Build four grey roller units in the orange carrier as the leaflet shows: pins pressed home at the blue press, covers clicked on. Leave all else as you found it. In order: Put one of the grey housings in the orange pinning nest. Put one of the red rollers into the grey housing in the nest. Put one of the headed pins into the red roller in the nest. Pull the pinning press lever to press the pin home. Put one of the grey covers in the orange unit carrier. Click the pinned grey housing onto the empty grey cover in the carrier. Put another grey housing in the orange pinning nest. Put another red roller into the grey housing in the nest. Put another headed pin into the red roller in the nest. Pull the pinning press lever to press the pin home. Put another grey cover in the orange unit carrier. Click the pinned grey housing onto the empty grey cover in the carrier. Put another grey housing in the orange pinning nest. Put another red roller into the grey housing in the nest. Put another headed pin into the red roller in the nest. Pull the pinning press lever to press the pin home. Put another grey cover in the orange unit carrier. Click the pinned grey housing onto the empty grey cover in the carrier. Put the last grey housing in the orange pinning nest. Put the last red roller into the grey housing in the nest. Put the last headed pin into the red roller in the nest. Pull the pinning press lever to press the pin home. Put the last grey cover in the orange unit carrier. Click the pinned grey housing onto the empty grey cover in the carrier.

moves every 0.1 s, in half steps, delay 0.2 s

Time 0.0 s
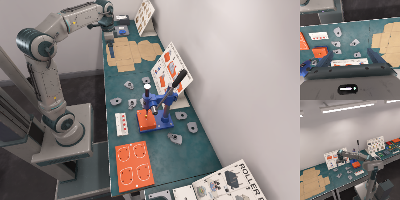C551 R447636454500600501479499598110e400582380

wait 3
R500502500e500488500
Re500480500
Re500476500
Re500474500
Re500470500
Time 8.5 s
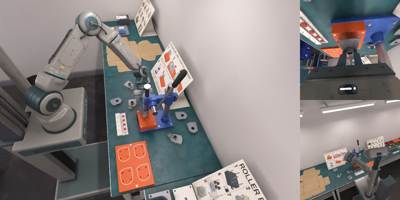C551 R498697390513576436598500521021e433585427

R503526491
R501518498
hold
hold
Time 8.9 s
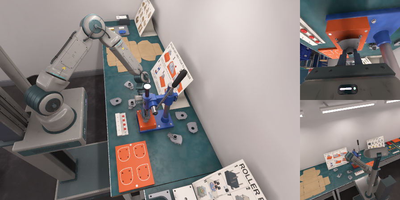C551 R499702384513575436598500521021e437588427

R500502500
hold
hold
R500500500
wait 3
R500500500500500500513
hold
hold
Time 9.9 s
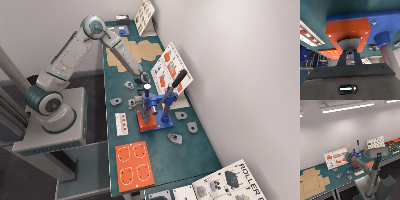C551 R499703385514575436598500521021e437589427

hold
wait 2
R495482519501500503500
R484464539503500503497
R454452538515500506500
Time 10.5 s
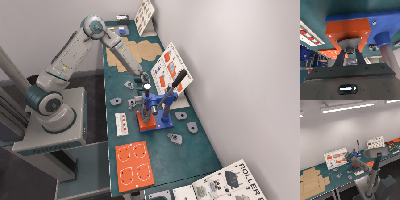C551 R499702385513575436598500521034e437589427

R424450527528500510496
R400448512543502516500
R389452500554506520500
R401466480563510521500e482398348
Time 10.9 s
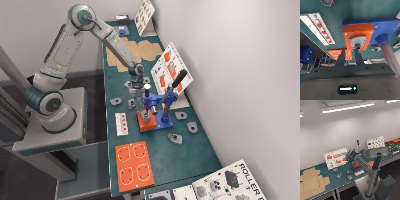C551 R489694392510583445598502521029e430575421

R418482461570514519496e495428351
R441496452568516519500e516458365
R462504447561518518500e534484385
R473510445558518517500e551506404
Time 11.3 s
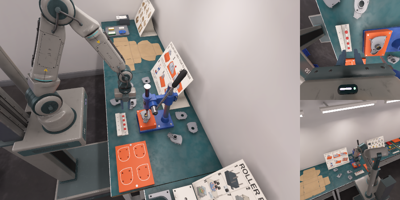C551 R468686388495599486598508518025e425554391

R478518443562520517500e574528414
R481524442568520517500e602554420
R495538445572520507497e624588414
R508556454573520493497e627616381
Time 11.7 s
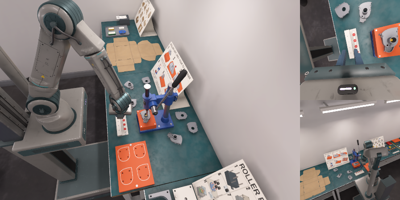C551 R461689375483591537598515508025e436554370

R517570466570520483500
R522578480563518479500
R518576496548514479500
R510562514524508487500
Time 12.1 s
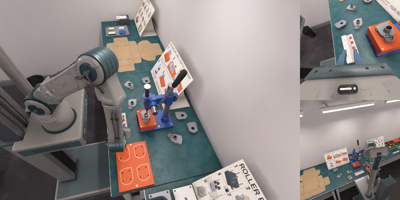C551 R463702366495560580600507501022e461577346

R503540520
R500518513501500498500
R499504502500500500500
hold
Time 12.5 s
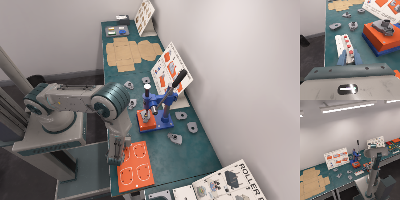C551 R465713368503547588600500497022e470599330

hold
hold
hold
R503510510
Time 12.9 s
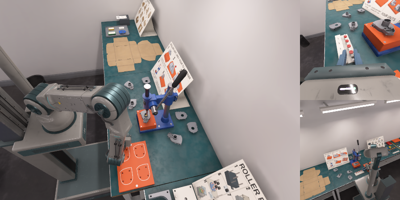C551 R465713368503547588600500496022e470599329

R504520518
R503520520
R502512518
R500504513
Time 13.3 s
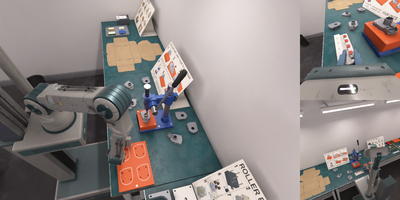C551 R466715370503547588600500497022e471601330

hold
hold
R501500498500500500478
hold
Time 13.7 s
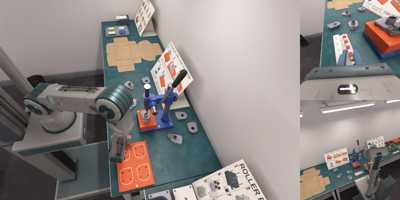C551 R466717372503547588600500497022e472603331

R500500500
hold
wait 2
R504476500
R514448497
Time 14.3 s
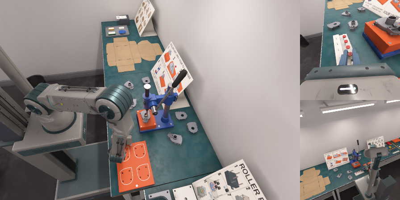C551 R466717372503547588600500497014e472603331

R541432487502502501500
R570430479504502501500
R596442478e487464523
R607458486e499484525
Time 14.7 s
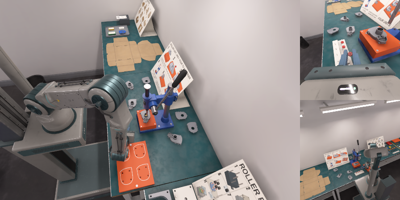C551 R472706370504546589600501495014e469594333

R602478508e509500529
R586492526496500499500e510506529
R555500546e510504531
R525504558499500497500
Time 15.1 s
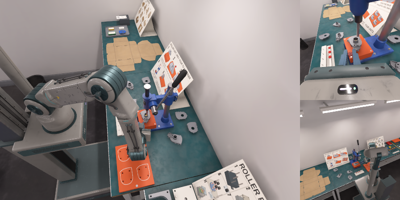C551 R493698370503546589600501496014e468589338

R507510550
R502510530
R501506513
hold
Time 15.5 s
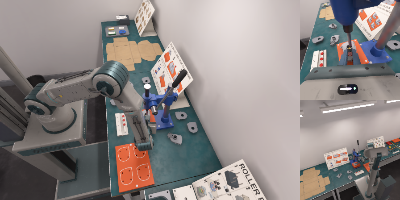C551 R499699379503547588600500497014e469590344

R499500502
hold
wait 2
R502504505
R504510508
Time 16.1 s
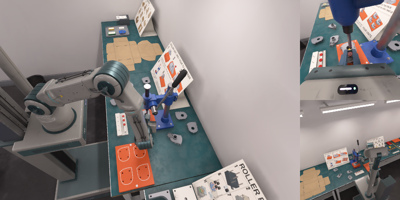C551 R499700381503547588600500496014e470590345

R502512507
R501510503
hold
hold
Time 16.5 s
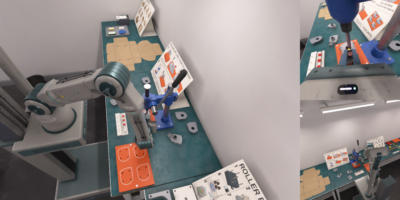C551 R499701383503547588600500497014e471592345

hold
R500502500499500502510
R500502500499500502507
R500500500
hold
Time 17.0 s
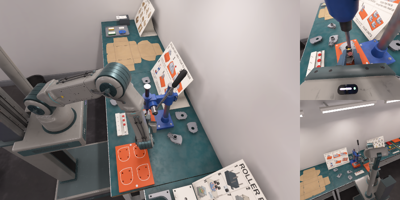C551 R499702383503546588600500497022e471592345

hold
hold
R499492485
R495484468500498500497
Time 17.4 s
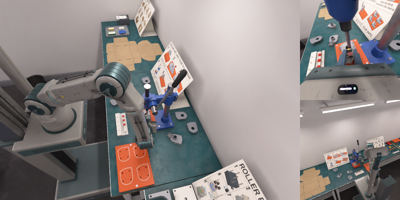C551 R500702383503547588600501497021e471592346

R477478442503494503500
R451482424504488508496
R421492426503484510500
R397506438500482506500
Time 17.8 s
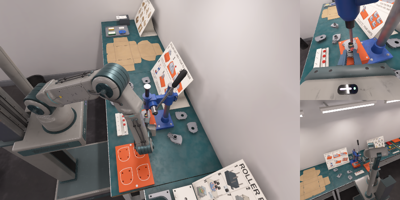C551 R496698374499546589600502500015e469591342

R384520457499482502500e495504475
R382532473500484496500e500514477
R393548495501484492500
R412558512503484492500
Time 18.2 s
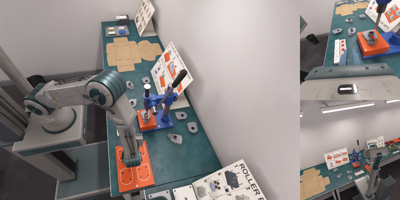C551 R477700362488546588599505510015e467590335

R447554523504488495500
R476542523
R493524514
hold
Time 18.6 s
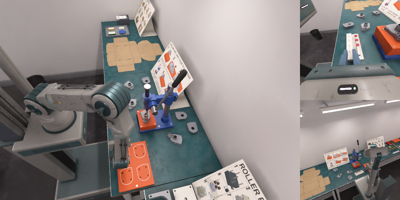C551 R459712364482545588598500520015e470599330

hold
hold
hold
R499508515498500499497
R497514526
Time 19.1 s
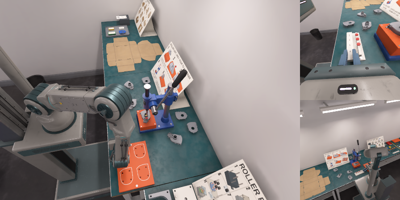C551 R458714365482545587598500521015e471602331

R494514528
R495510519
R498506510
hold
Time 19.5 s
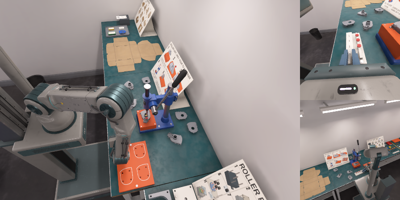C551 R457717370482546587598500521012e472603332

hold
R500500500500500500488
hold
hold
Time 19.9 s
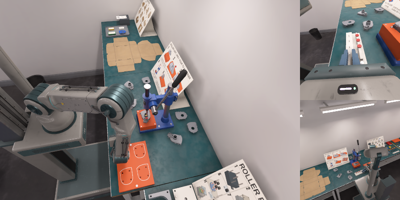C551 R457717370482545587598500521012e473604332

hold
hold
hold
R500482500
R503462499
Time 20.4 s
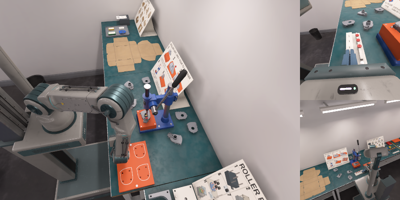C551 R457717370482545587598500521002e473604332

R518444498501506498500
R537436497504512495500
R569436492506516496500
R596440489506518500500e482462513
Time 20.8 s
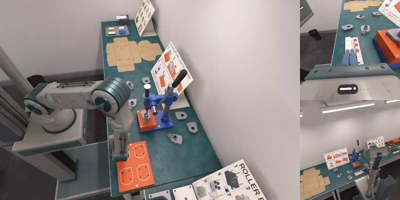C551 R459710370483546587598499519002e470597333

R613452489503516503500
R618466497502516507500
R613482512499516504500
R600496529496516500500
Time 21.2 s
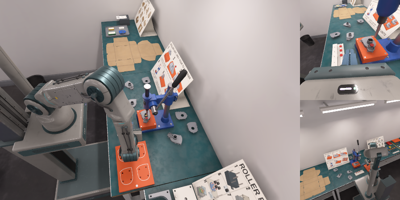C551 R481696368495543590600499506002e466588336

R567508548496512500500
R534516557496506499500
R512518554
R503514537
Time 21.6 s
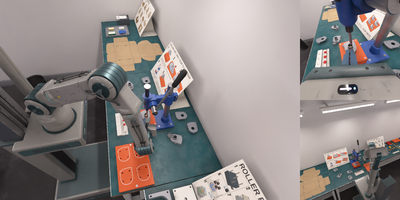C551 R499696376502545589600501497002e468588341

R501506522
R500502506
hold
hold
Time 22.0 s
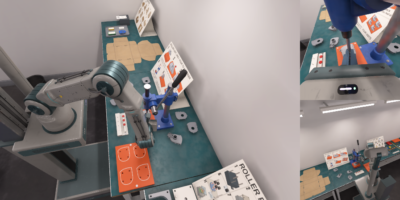C551 R500698383503545589600500497002e469589345

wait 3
R500502500
R500504500
R500506500
hold
hold
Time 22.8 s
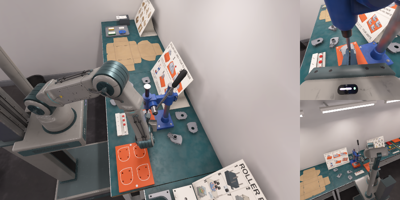C551 R500698383503545589600500497002e469590344

hold
R500500500498496499500
R500502500496494499500
R499504502498494499500
R501506503
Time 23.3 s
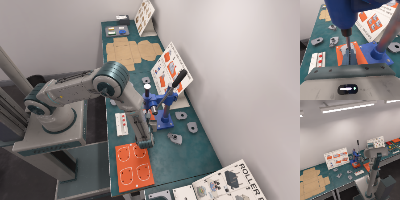C551 R500699383503545589600500497002e470590345

hold
R500502500
hold
hold
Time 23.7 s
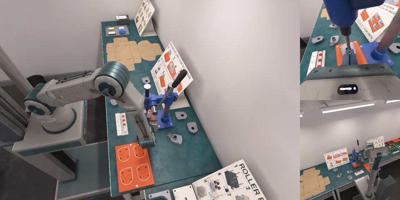C551 R500700383500546589600499501002e470591345

hold
R500500500500500500510
hold
hold
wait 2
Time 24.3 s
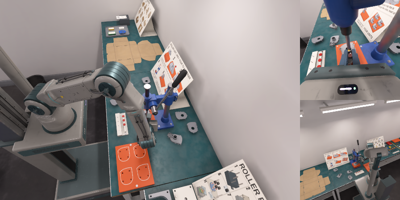C551 R500700383500546589600499500012e470591345

hold
R499492474
R501482445500500500507
R507458424503504503500
R515434418507506505513
R521412420509506505500e473466475
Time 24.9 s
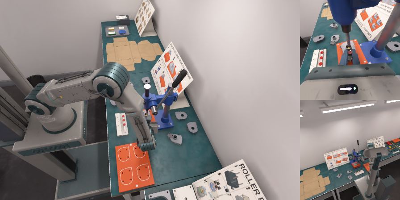C551 R500698377500547589600499500017e469590343

R526402429511506506508
R533394444509504505500
R540390455509502505506
R545386470507502505500
